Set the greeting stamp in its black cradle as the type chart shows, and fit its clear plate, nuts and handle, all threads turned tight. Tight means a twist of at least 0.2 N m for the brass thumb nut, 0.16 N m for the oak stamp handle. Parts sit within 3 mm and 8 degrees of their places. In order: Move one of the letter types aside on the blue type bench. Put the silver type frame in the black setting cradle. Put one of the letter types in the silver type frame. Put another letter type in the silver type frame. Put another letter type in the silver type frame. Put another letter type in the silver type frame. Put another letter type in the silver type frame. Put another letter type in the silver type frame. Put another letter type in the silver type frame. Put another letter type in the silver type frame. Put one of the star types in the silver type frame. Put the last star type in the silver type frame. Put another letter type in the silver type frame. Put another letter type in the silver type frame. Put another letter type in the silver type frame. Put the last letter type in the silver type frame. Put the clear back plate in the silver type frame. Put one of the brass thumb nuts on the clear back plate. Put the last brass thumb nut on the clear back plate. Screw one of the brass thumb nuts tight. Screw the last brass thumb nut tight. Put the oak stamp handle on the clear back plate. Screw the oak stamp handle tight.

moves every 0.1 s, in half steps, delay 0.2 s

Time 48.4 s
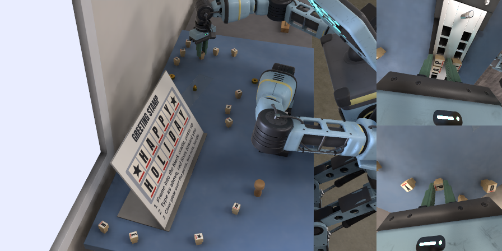C543 R521749631499600500423500436021e598691633 L582748520499600500598501480032e563686445

R511444483500506500500 L494440494
R525424461500512500500 L489416484
R542438432500516500500 L474412459
R559470405500522500500 L452426431e520466420
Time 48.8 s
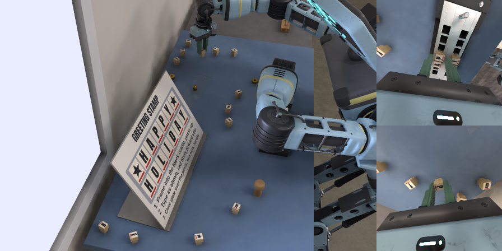C543 R522743629500600500422500438021e599688634 L582741519500600500598501480032e563683444

R566492390498528499500 L437456410e524490404
R568498387498528499500e513486509 L430484398e528510397
R568500387499528497500 L432502402e531516408
R570500388498528499500 L437506412500500500500
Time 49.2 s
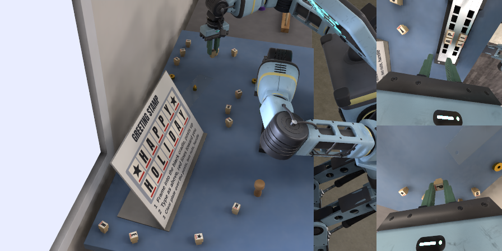C543 R534735610498600500413499451021e605684639 L572725505499600501598501480032e567676428

R570500388498528499500 L452506434
R568500387498528499500 L468502453
R568500387498528499500e469482466 L483502475
R569502385498528499500e463480457
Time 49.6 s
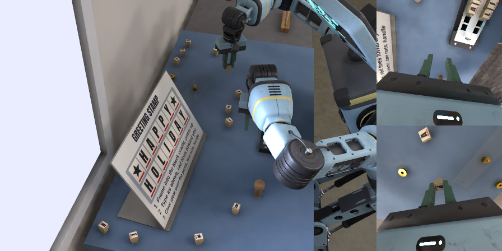C543 R549735585499600500404499471021e605681637 L559726486500600501598500479032e574680410

R569502385498528499500e458476447
R568500387498528499500
R568500387498528499500
R568500387498528499500 L500500500
